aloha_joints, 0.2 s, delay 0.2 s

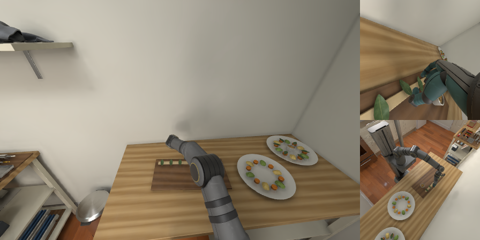R joints -9 54 12 65 124 -73 -77, 601 27 48, -7 -13 -99, 41 -91 9, 20, tips 14 17 90, 14 63 91, 5 37 63. Torso joints 533. Base. Camera 30 151 688, 85 -8 -52, -9 -100 0
[-0.156, 0.939, 0.205, 1.137, 2.172, -1.268, -1.339, 0.25, 0.014, 0.017, 0.090, 0.014, 0.063, 0.091, 0.005, 0.037, 0.063, 0.533, 0.000, 0.000, 0.000]

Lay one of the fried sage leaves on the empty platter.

[-0.185, 1.235, 0.222, 0.616, 2.319, -1.629, -1.303, 0.22, 0.014, 0.017, 0.090, 0.014, 0.060, 0.091, 0.005, 0.037, 0.062, 0.533, 0.000, 0.000, 0.000]
